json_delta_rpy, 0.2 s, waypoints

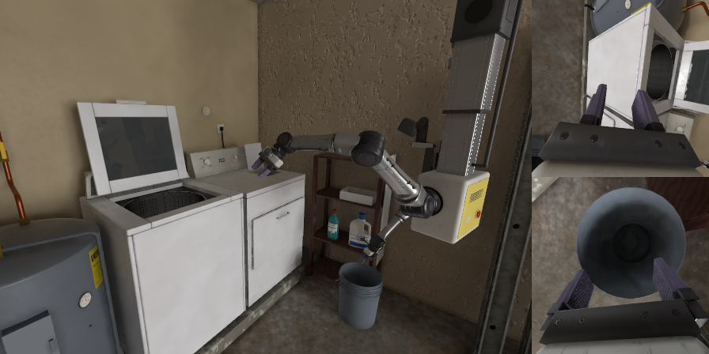R 472 -154 488, 36 9 -93, -2 -99 -10, 94. L 484 733 1237, 39 60 -70, 81 15 57, 42. Base. Camera -393 1304 1465, 80 -55 -24, -57 -82 0

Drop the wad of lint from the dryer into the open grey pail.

{"right": {"position": {"x": -1.8, "y": -0.3, "z": 6.6}, "rotation": {"roll": -0.1, "pitch": 0.2, "yaw": 0.1}}, "left": {"position": {"x": 0.1, "y": 0.2, "z": 0.6}, "rotation": {"roll": -0.1, "pitch": -0.3, "yaw": -0.2}}, "base": {"forward": -0.2, "left": -0.2, "turn_left": 0.0}}
